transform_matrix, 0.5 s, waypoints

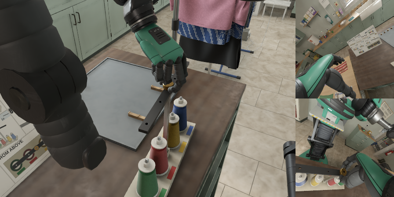R 440 70 279, -3 -1 -100, -90 44 2, 18, tips 15 29 124, 23 62 125, 6 63 125, -10 41 63, -21 39 57. L 416 503 564, 0 1 -100, -100 0 0, 96, tips 15 12 123, 21 -106 124, 4 -106 125, -13 -107 122, -28 -104 102. Base. Camera 316 548 621, 27 -74 -62, -94 -34 -1
right matrix: -0.440 -0.898 -0.027 0.440 -0.898 0.440 -0.012 0.070 0.023 0.019 -1.000 0.279; gripper: 0.018; thumb: 0.015 0.029 0.124; index: 0.023 0.062 0.125; middle: 0.006 0.063 0.125; ring: -0.010 0.041 0.063; little: -0.021 0.039 0.057
left matrix: -0.001 -1.000 0.001 0.416 -1.000 0.001 0.009 0.503 -0.009 -0.001 -1.000 0.564; gripper: 0.096; thumb: 0.015 0.012 0.123; index: 0.021 -0.106 0.124; middle: 0.004 -0.106 0.125; ring: -0.013 -0.107 0.122; little: -0.028 -0.104 0.102
base: 0.000 0.000 0.000

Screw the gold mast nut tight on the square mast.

right matrix: -0.917 -0.398 -0.034 0.438 -0.399 0.917 0.007 0.070 0.028 0.020 -0.999 0.278; gripper: 0.003; thumb: 0.016 0.041 0.121; index: 0.023 0.057 0.124; middle: 0.006 0.056 0.122; ring: -0.010 0.040 0.059; little: -0.021 0.040 0.053
